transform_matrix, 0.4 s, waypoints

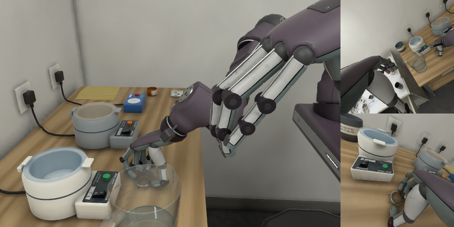R 699 254 818, 11 21 -97, 89 -45 0, 28, tips 15 11 122, 15 73 123, 7 35 80, -9 32 70, -22 32 62. L 488 534 1118, 0 0 -100, -100 0 0, 114, tips 15 24 137, 21 -109 141, 4 -109 141, -13 -110 136, -28 -111 118. Camera 598 792 1259, 6 -91 -42, -100 -6 0
right matrix: 0.436 0.894 0.109 0.699 0.868 -0.449 0.213 0.254 0.239 0.002 -0.971 0.818; gripper: 0.028; thumb: 0.015 0.011 0.122; index: 0.015 0.073 0.123; middle: 0.007 0.035 0.080; ring: -0.009 0.032 0.070; little: -0.022 0.032 0.062
left matrix: 0.000 -1.000 -0.002 0.488 -1.000 0.000 -0.002 0.534 0.002 0.002 -1.000 1.118; gripper: 0.114; thumb: 0.015 0.024 0.137; index: 0.021 -0.109 0.141; middle: 0.004 -0.109 0.141; ring: -0.013 -0.110 0.136; little: -0.028 -0.111 0.118

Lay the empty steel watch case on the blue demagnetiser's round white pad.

right matrix: 0.435 0.894 0.111 0.699 0.868 -0.449 0.213 0.255 0.240 0.003 -0.971 0.815; gripper: 0.021; thumb: 0.015 0.016 0.122; index: 0.015 0.068 0.123; ring: -0.008 0.032 0.070; little: -0.022 0.032 0.063
left matrix: 0.000 -1.000 -0.001 0.488 -1.000 0.000 -0.001 0.534 0.001 0.001 -1.000 1.118
